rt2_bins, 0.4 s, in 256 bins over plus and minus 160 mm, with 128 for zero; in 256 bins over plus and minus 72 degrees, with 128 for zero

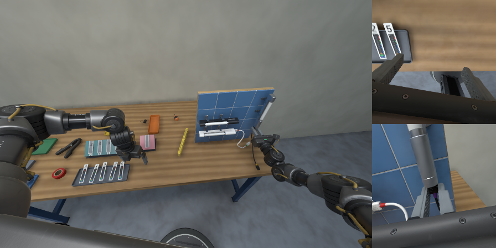R 742 -348 160, 97 24 1, 24 -97 0, 17. L 443 328 131, 0 0 -100, 0 -100 0, 110. Base. Camera 133 9 764, 70 9 -71, 13 -99 0

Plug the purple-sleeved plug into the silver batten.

0 128 128 136 128 128 128 255 128 128 128 128 128 128 0 128 128 128
